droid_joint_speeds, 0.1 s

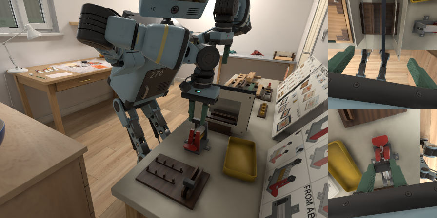R joints -32 136 59 103 -72 76 -51, 512 -245 135, 0 0 -100, -98 -22 0, 31. L joints 145 13 -86 94 -65 97 -97, 433 0 288, 0 0 -100, 0 -100 0, 110. Torso joints 370. Base. Camera 806 -724 421, -62 66 -42, 72 69 3

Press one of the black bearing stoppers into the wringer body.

[0.00, 0.00, 0.00, -0.01, 0.00, 0.00, -0.01, 0.99, 0.00, -0.01, 0.00, -0.01, 0.00, 0.00, -0.01, 0.00, 0.000, 0.000, 0.000, 0.00]
